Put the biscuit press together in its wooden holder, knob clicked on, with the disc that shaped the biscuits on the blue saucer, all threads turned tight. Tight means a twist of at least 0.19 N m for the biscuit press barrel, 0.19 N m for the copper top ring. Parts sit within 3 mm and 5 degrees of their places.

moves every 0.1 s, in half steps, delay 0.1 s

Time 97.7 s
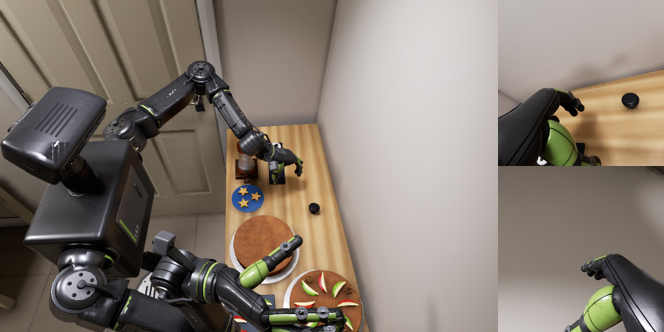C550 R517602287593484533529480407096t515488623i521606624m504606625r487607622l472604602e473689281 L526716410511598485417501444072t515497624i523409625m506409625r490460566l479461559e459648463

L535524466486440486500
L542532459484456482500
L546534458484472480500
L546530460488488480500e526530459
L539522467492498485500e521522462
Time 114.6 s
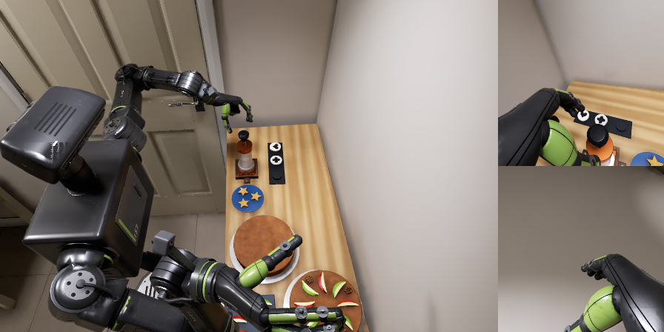C550 R517601287593484533529480407096t515488623i521606624m504606625r487607622l472604602e472690281 L482681453526591467421500438069t515496624i524411626m506411625r490460566l478461559e383660485

L483484556
L486488543
L490490529
L494492513
hold
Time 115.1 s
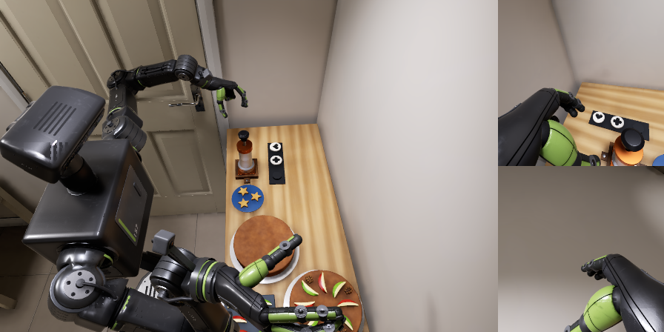C550 R517601287593484533529480407096t515488623i521606624m504606625r487607622l472604602e472690281 L479678464526591467421500438069t515496624i524410626m506411625r490460566l478461559e378662483

hold
hold
hold
hold
hold
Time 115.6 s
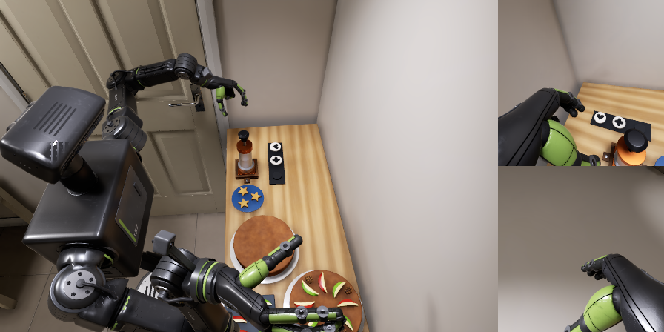C550 R517601287593484533529480407096t515488623i521606624m504606625r487607622l472604602e472690281 L479678464526591467421500438069t515496624i524411626m506411625r490460566l478461559e378662483

hold
hold
hold
hold
hold
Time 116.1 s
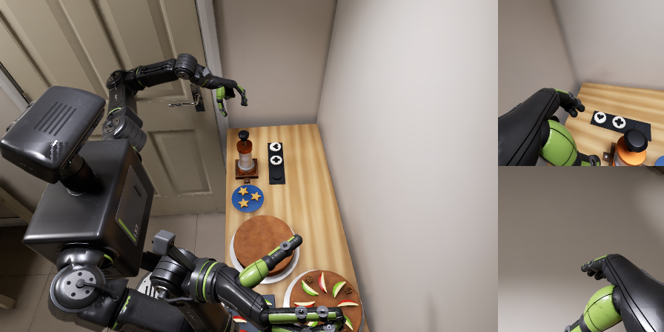C550 R517601287593484533529480407096t515488623i521606624m504606625r487607622l472604602e472690281 L479678464526591467421500438069t515496624i524411626m506411625r490460566l478461559e378662483

done
